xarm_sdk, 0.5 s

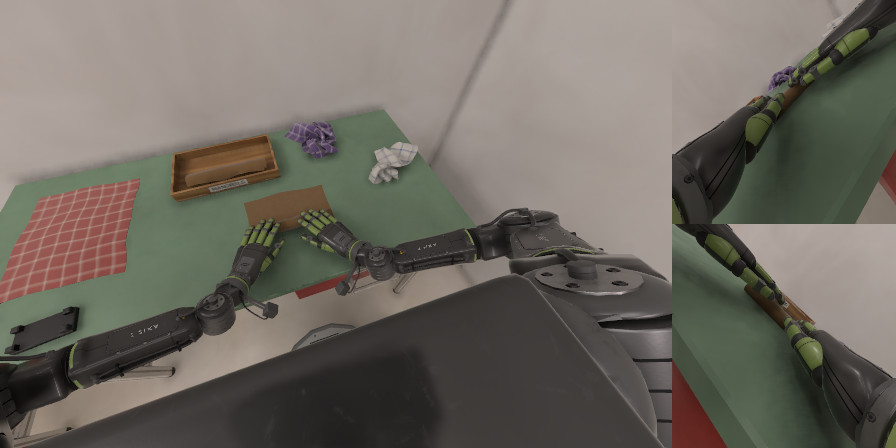R 398 -76 819, 42 24 -88, 76 44 48, 30, tips 55 104 74, 27 143 97, 4 154 101, -17 145 97, -40 123 85. L 395 79 830, 41 -22 -89, -77 44 -46, 29, tips 55 -104 75, 27 -143 97, 4 -153 102, -17 -144 97, -40 -122 85. Base. Head -18 58. Camera 87 -21 1433, 50 -16 -85, -31 -95 0
right.set_servo_cartesian([398.1, -76.2, 818.5, 151.4, 0.4, 120.1])
right.set_gripper_position(265)
right.move_thumb(55.2, 103.8, 74.1)
right.move_index(26.9, 143.3, 96.6)
right.move_middle(4.4, 154.1, 101.3)
right.move_ring(-17.5, 144.6, 97.3)
right.move_little(-40.3, 123.2, 85.1)
left.set_servo_cartesian([395.4, 78.8, 829.6, -152.5, 0.5, -119.5])
left.set_gripper_position(260)
left.move_thumb(55.2, -103.8, 74.6)
left.move_index(26.5, -143.4, 96.9)
left.move_middle(4.0, -152.8, 102.4)
left.move_ring(-17.4, -144.5, 97.4)
left.move_little(-39.8, -122.4, 85.3)
base.move(0.0, 0.0, 0.0)
head.move(-17.9, 58.0)

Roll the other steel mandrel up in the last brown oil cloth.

right.set_servo_cartesian([397.8, -76.8, 816.3, 152.1, 0.4, 120.1])
right.set_gripper_position(246)
right.move_thumb(55.2, 103.7, 74.2)
right.move_index(26.3, 141.8, 98.4)
right.move_middle(4.4, 150.1, 105.3)
right.move_ring(-17.2, 144.7, 97.3)
right.move_little(-40.3, 122.5, 85.7)
left.set_servo_cartesian([393.0, 79.1, 815.6, -152.6, 0.5, -119.5])
left.set_gripper_position(256)
left.move_thumb(55.5, -103.4, 74.2)
left.move_index(26.3, -142.9, 97.7)
left.move_middle(3.9, -152.9, 102.2)
left.move_ring(-17.4, -144.4, 97.5)
left.move_little(-39.7, -122.5, 85.2)
head.move(-17.8, 58.0)
